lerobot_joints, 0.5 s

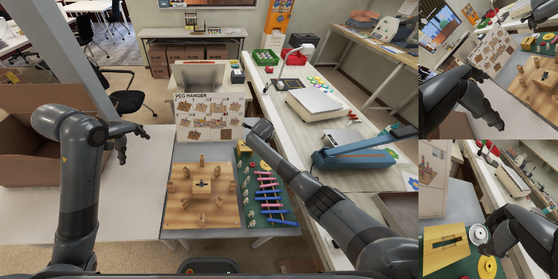R joints 34 25 -36 63 3 -70 80, 684 -286 103, 0 1 -100, 72 -70 0, 47, tips 16 15 124, 26 79 125, 6 78 125, -13 40 67. L joints 6 20 3 140 31 -106 2, 460 253 342, -1 1 -100, -94 34 1, 96, tips 17 13 122, 29 -106 123, 6 -107 125, -18 -107 121. Torso joints 749. Base. Head 0 49. Camera 129 0 759, 66 0 -75, 0 -100 0
{"right_j1.pos": 33.6, "right_j2.pos": 24.9, "right_j3.pos": -35.9, "right_j4.pos": 62.6, "right_j5.pos": 3.3, "right_j6.pos": -69.6, "right_j7.pos": 79.5, "right_grip.pos": 48, "right_thumb_x.pos": 16.5, "right_thumb_y.pos": 15.5, "right_thumb_z.pos": 123.9, "right_index_x.pos": 26.4, "right_index_y.pos": 78.6, "right_index_z.pos": 124.9, "right_middle_x.pos": 5.6, "right_middle_y.pos": 78.4, "right_middle_z.pos": 124.6, "right_ring_x.pos": -13.1, "right_ring_y.pos": 40.1, "right_ring_z.pos": 66.6, "left_j1.pos": 5.6, "left_j2.pos": 19.7, "left_j3.pos": 3.4, "left_j4.pos": 140.1, "left_j5.pos": 30.5, "left_j6.pos": -106.0, "left_j7.pos": 2.2, "left_grip.pos": 100, "left_thumb_x.pos": 16.9, "left_thumb_y.pos": 12.6, "left_thumb_z.pos": 122.0, "left_index_x.pos": 29.1, "left_index_y.pos": -106.0, "left_index_z.pos": 123.5, "left_middle_x.pos": 5.6, "left_middle_y.pos": -106.9, "left_middle_z.pos": 124.6, "left_ring_x.pos": -18.0, "left_ring_y.pos": -107.0, "left_ring_z.pos": 121.0, "t1.pos": 749.4, "forward.pos": 0.0, "left.pos": 0.0, "turn_left.pos": 0.0, "pan.pos": -0.1, "tilt.pos": 48.6}

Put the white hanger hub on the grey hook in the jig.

{"right_j1.pos": 40.9, "right_j2.pos": 20.4, "right_j3.pos": -38.7, "right_j4.pos": 38.5, "right_j5.pos": 5.2, "right_j6.pos": -53.8, "right_j7.pos": 79.3, "right_grip.pos": 48, "right_thumb_x.pos": 16.6, "right_thumb_y.pos": 15.2, "right_thumb_z.pos": 123.9, "right_index_x.pos": 26.2, "right_index_y.pos": 78.6, "right_index_z.pos": 124.8, "right_middle_x.pos": 5.6, "right_middle_y.pos": 78.4, "right_middle_z.pos": 124.6, "right_ring_x.pos": -13.1, "right_ring_y.pos": 40.1, "right_ring_z.pos": 66.7, "left_j1.pos": 5.6, "left_j2.pos": 19.7, "left_j3.pos": 3.3, "left_j4.pos": 140.1, "left_j5.pos": 30.5, "left_j6.pos": -106.1, "left_j7.pos": 2.2, "left_grip.pos": 100, "left_thumb_x.pos": 16.8, "left_thumb_y.pos": 12.6, "left_thumb_z.pos": 122.0, "left_index_x.pos": 29.1, "left_index_y.pos": -106.0, "left_index_z.pos": 123.5, "left_middle_x.pos": 5.6, "left_middle_y.pos": -106.9, "left_middle_z.pos": 124.6, "left_ring_x.pos": -18.0, "left_ring_y.pos": -107.0, "left_ring_z.pos": 121.0, "t1.pos": 749.4, "forward.pos": 0.1, "left.pos": 0.0, "turn_left.pos": 0.0, "pan.pos": -0.1, "tilt.pos": 48.6}
